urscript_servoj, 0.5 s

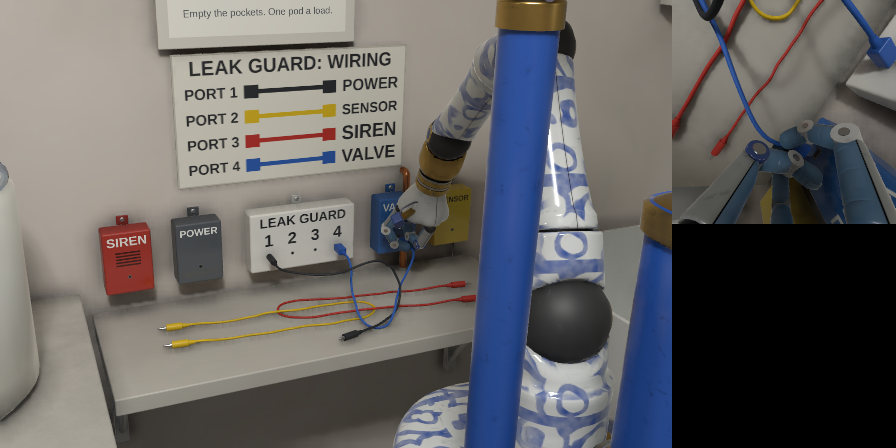R joints 11 24 7 107 12 32 -21, 576 -11 65, 32 12 -94, 94 9 34, 14, tips 0 28 102, 8 0 126, -8 -1 126. Torso joints 469. Camera -657 500 613, 90 -27 -35, -29 -96 1
servoj([0.1918, 0.4104, 0.1155, 1.8714, 0.2091, 0.5524, -0.3708])
rq_move(231)
set_thumb([0.000, 0.028, 0.102])
set_index([0.008, 0.000, 0.126])
set_middle([-0.008, -0.001, 0.126])
set_torso([0.469])

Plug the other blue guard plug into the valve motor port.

servoj([0.2088, 0.4378, 0.1280, 1.8340, 0.2237, 0.5636, -0.3946])
rq_move(234)
set_index([-0.007, 0.000, 0.115])
set_middle([0.007, -0.001, 0.115])
